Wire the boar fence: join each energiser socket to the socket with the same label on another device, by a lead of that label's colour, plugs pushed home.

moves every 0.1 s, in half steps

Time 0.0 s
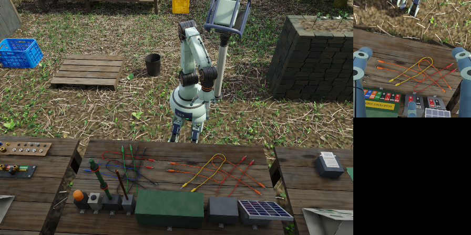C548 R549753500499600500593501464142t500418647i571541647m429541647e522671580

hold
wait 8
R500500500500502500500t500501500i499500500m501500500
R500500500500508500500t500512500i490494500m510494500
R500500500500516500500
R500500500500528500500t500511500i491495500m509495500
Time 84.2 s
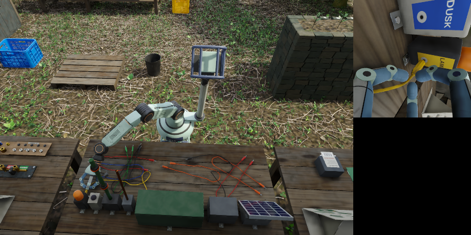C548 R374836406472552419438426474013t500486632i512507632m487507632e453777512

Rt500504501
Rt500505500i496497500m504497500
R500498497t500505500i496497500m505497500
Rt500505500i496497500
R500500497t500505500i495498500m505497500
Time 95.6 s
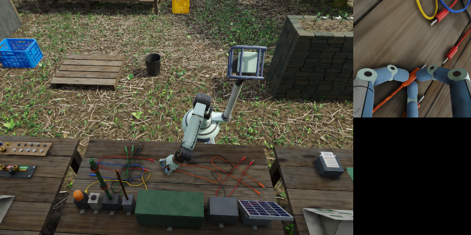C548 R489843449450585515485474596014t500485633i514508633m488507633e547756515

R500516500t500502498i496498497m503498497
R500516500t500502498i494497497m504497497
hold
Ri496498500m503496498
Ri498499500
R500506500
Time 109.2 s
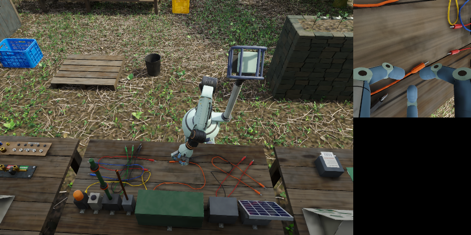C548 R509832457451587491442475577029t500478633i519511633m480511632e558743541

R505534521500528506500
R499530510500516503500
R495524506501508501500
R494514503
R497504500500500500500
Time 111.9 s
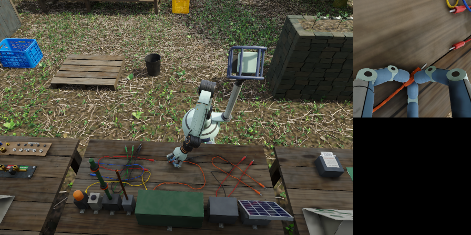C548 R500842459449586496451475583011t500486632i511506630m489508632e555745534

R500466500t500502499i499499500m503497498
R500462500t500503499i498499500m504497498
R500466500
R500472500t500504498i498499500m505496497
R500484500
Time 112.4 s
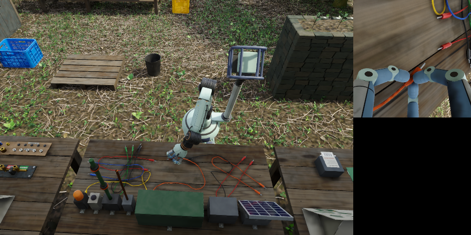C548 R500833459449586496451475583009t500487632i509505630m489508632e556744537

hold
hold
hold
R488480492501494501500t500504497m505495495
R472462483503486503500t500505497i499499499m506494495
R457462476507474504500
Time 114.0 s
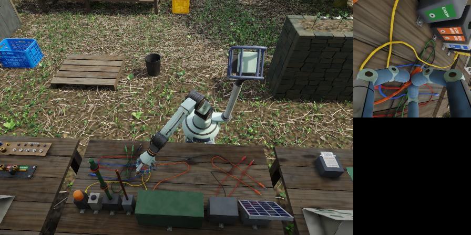C548 R448824428448576461415447509007t500487632i507504627m489508632e534757518

R419518449499460516500
R426520451498460514500
R433522452498460514500
R443524453498462514500i500500503
R453524457498466511500
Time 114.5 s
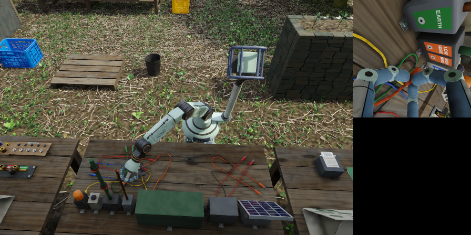C548 R430829413457570443425437479007t500487632i507504628m489508632e517772511

R464524459498472509500
R472526463496478507500
R483522471496486504500i502501503m508492492
R492514479499494501500t500506495i503502503m507492492
R500508489
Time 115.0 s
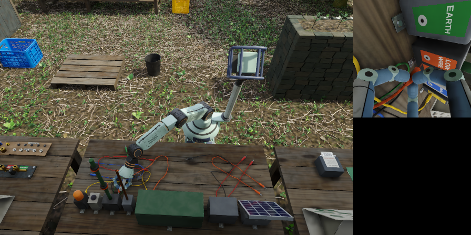C548 R424834405464567435433433468008t500487632i508505630m489508632e507785506

Rt500506496
R500500500i501500500m507493493
hold
hold
hold
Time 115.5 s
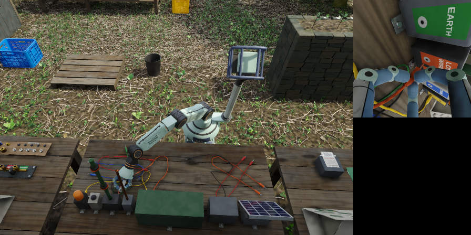C548 R424835404464567435433433468010t500487632i511506631m489508632e507786506

R500500494497496500500t500505497i499499500
R498500490496494502500
R498500490496494502500
R500500492497496500500
R498500493i498499499m507493494
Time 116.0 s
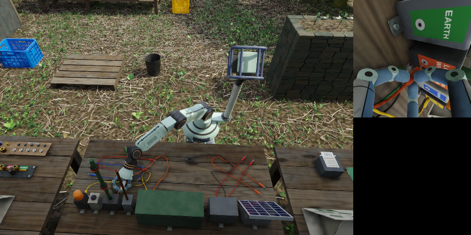C548 R423835402466565432434432467010t500487632i511506632m489508632e506788506

R498502493
R498502493500498500500
R500502492
R498498490
R500500489
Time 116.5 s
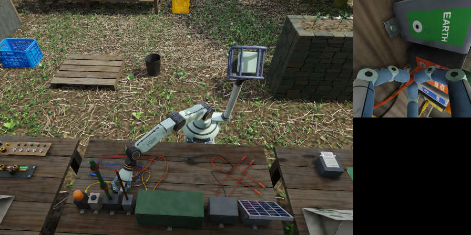C548 R423835400467565432435432467010t500487632i510506631m489508632e504791505

R500500489i498498498m507494494
Rt500506496i497497498m508493493
Ri496497497m509493492
Rt499507496m510492492
Rt500506496i498499499m508494493
Rt500503498i500500501m505496496
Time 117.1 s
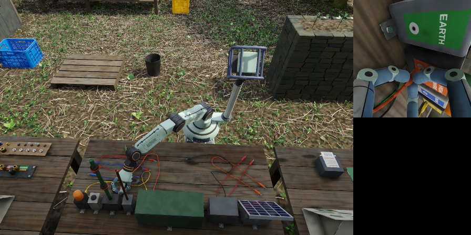C548 R423835398467565432435432467008t500487632i509505630m489508632e504793504

R500500497t500501499m501499499
R500500497497500500500t500498500i502501501m499501500
R500502503494498500500t500497500i503502500m498501500
R500502511492496500500
R499502521486492501500
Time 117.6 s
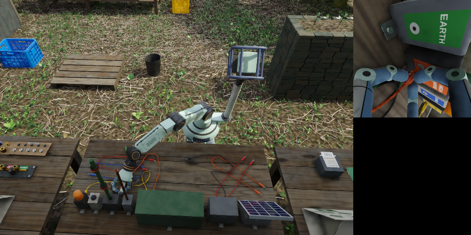C548 R423835399468562429435431469013t500484632i511506630m487509632e505790505

R497504527482490502500i502501501m499500500
R495504523482492502500t500500501i502501502
R498502514487494502500t500505501i498499503m503497501
R500500508
Rt500505500i496498501m504497500
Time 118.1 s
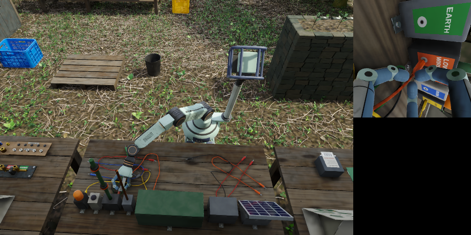C548 R423836404472552419438426474011t500487633i512506633m488507633e505784509

R500500500t500505500i495498500m505497500
R500500497t500505500i495498500m505497500
R500500497t500505500i495497500
R500500494t500503500i495497500m505497500
Rt500500499i494496499m501499499
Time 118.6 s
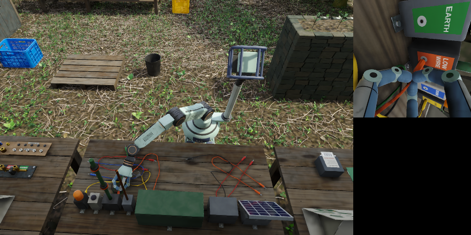C548 R423835404472552419438426474001t500491634i507504634m492505634e505784509

R501500490t500502499i497498498m502499499
R499500486t500508495i491495492m509495493
R501502482t500513491i486492486m516492487
R499502477t500515489i483491483m519490484
R500502473
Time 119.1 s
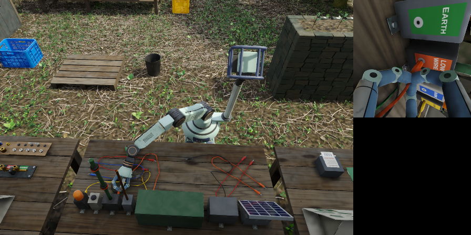C548 R423835402472552420438426474000t500492632i504502632m493502631e504786509

R499504472i484491485m518491486
R499504469t500514491
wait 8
Rm518492487
hold
hold
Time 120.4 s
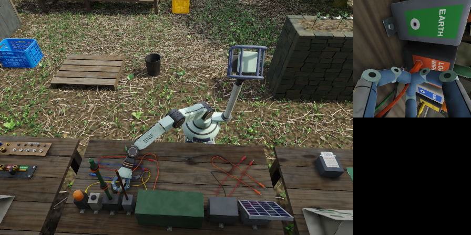C548 R423834400472553420438426473000t500491631i504502631m493502631e504788508

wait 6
R499508483
R500506489t500512493i488493489m515494489
R500506494t500503498i498499496m505499496
R501504496t500496501i507504501m497504501
R504498498t500490501i512507501m492507501
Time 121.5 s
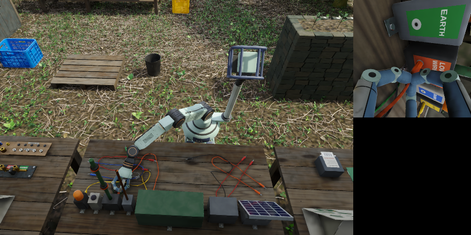C548 R423835401472552420438426474000t500491631i504503630m492502630e504787508

R507490501t500492502i511506502m493507503
R510486507t500487501i513507502m489509502
R516484515501504499500t500493500i507504501m493505501
R529478524503510497500t500496500m496502500
R545476534504516493500
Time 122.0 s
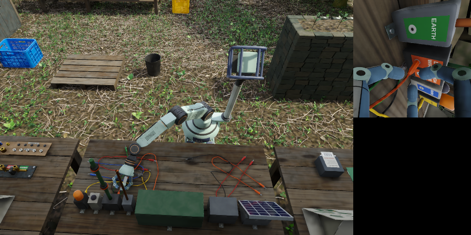C548 R427831404470553421436427475029t500477633i519511633m481512633e509779510

R567474543507526490500
R583472549508532488500
R587474548508532488500
R577482541505528488500
R565490533504522490500
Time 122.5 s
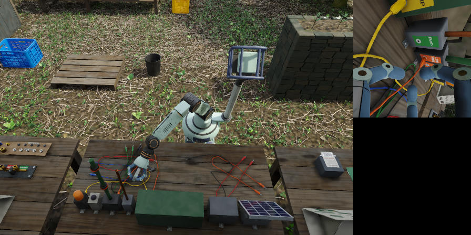C548 R444825416457560432426434488028t500478633i519511633m481511633e530758518

R559492530505518491500
R555494526504516493500
R553494525502516491500
R551494525502516491500
R552494526503516494500
